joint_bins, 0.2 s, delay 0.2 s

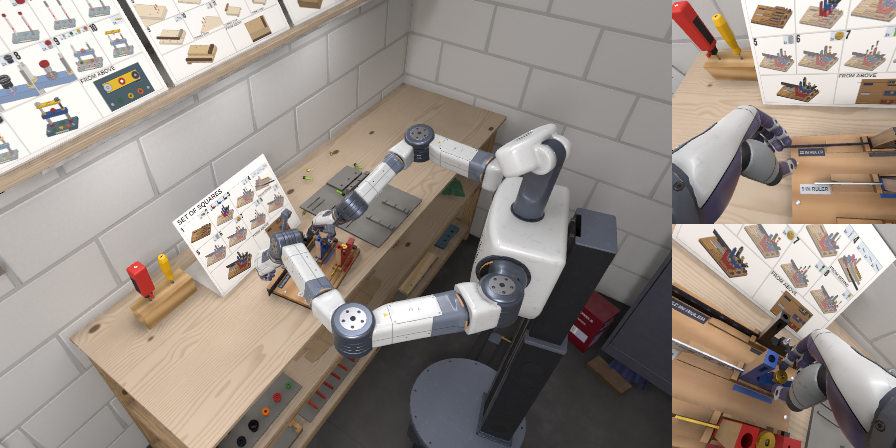R joints 89 22 -103 91 51 -74 91, 623 -54 90, 0 -1 -100, 98 -20 0, 10, tips 13 29 124, 16 64 125, 6 44 65, -10 41 58, -22 41 52. L joints 86 36 -88 77 76 -62 67, 690 153 147, -13 -40 -91, -94 -25 24, 18, tips 15 -31 124, 21 -64 125, 4 -63 125, -12 -64 122, -27 -66 110. Torso joints 728. Base. Camera 172 970 1253, 26 -67 -70, -93 -36 -1

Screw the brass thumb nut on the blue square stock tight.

132 133 120 118 171 166 45 35 128 127 128 128 129 128 128 128 131 128 128 130 128 127 129 127 128 128 127 128 129 128 49 128 128 128 128 128 128 128 128 128 128 128 128 128 128 128 130 128 128 128
